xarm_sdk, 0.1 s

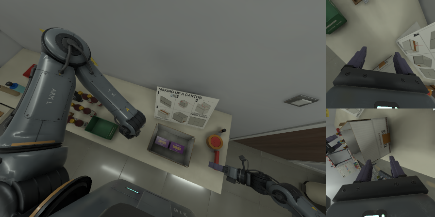R 236 -280 195, 0 76 -65, -1 -65 -76, 50. L 306 227 224, 30 17 -94, 69 -72 9, 77. Base. Camera 213 19 904, 34 12 -93, 34 -94 0
right.set_servo_cartesian([235.8, -280.1, 194.8, -130.8, 0.2, -0.3])
right.set_gripper_position(452)
left.set_servo_cartesian([306.3, 226.7, 223.7, 174.7, -19.3, 45.7])
left.set_gripper_position(697)
base.move(0.0, 0.0, 0.0)

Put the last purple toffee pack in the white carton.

finish()
